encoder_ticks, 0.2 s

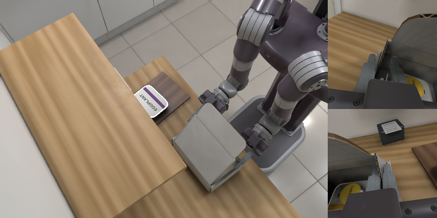R joints -19 25 71 88 21 -77 3, 501 -117 140, 96 -3 -28, -4 -100 -3, 7. L joints -25 33 57 96 26 -80 5, 503 88 147, 96 3 -27, 4 -100 4, 26. Torso joints 780. Base. Camera 841 193 1194, -25 -36 -90, -75 66 -5
1829,2332,2855,3046,2287,1171,2083,7,1762,2423,2696,3142,2344,1142,2108,26,780,0,0,2048

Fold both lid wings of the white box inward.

1831,2332,2855,3045,2282,1174,2088,7,1761,2421,2697,3144,2346,1142,2108,26,780,0,0,2048
